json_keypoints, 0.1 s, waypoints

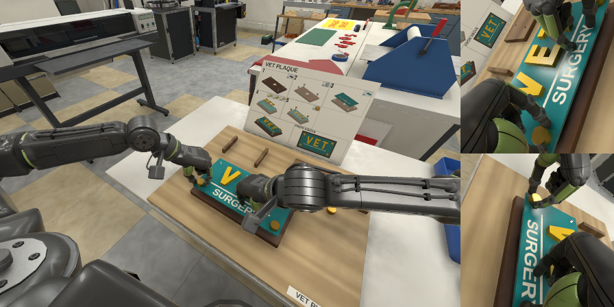R 350 93 71, 1 0 -100, 49 87 0, 19, tips 15 23 124, 15 71 125, 6 44 75, -10 40 66, -21 39 60. L 375 254 74, 0 0 -100, -65 76 0, 6, tips 8 -30 125, 26 -58 126, 7 -44 70, -10 -42 63, -22 -41 56. Base. Camera 93 34 529, 66 29 -70, 40 -92 0
{"right": {"points": [349.0, 92.8, 191.5, 340.4, 75.7, 71.4, 359.5, 110.1, 71.6], "thumb": [15.1, 23.1, 124.4], "index": [15.0, 71.0, 125.3], "middle": [6.4, 43.6, 74.5], "ring": [-9.6, 40.1, 66.4], "little": [-21.2, 38.9, 59.6]}, "left": {"points": [374.2, 253.7, 193.9, 366.1, 263.9, 74.0, 382.9, 244.4, 73.9], "thumb": [7.6, -30.4, 124.8], "index": [25.7, -58.0, 125.7], "middle": [6.9, -44.3, 69.6], "ring": [-9.6, -42.0, 62.7], "little": [-21.5, -40.5, 56.1]}, "base": [0.0, 0.0, 0.000]}

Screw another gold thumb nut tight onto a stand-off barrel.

{"right": {"points": [347.9, 90.0, 177.0, 339.2, 73.4, 56.9, 358.2, 107.8, 57.2], "thumb": [18.0, 24.7, 124.8], "index": [14.8, 72.2, 126.1], "middle": [6.3, 43.6, 74.6], "ring": [-9.6, 40.1, 66.6], "little": [-20.8, 38.9, 58.8]}, "left": {"points": [375.1, 253.4, 193.7, 367.7, 263.4, 73.8, 383.8, 244.7, 73.7], "thumb": [-0.8, -31.2, 123.8], "index": [31.6, -59.4, 125.6], "middle": [6.9, -44.3, 68.9], "ring": [-9.7, -42.0, 61.9], "little": [-20.8, -40.6, 55.3]}, "base": [0.2, 0.0, 0.001]}
